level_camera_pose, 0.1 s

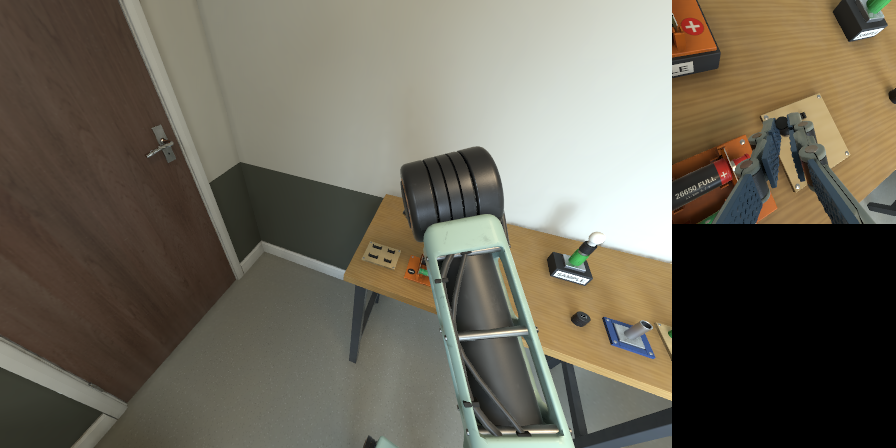R 393 606 526, 67 74 12, 68 -53 -51, 11. Base. Camera 699, 0 67 74, 100 0 0
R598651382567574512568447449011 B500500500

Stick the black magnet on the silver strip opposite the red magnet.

R593652383567573510571440463000
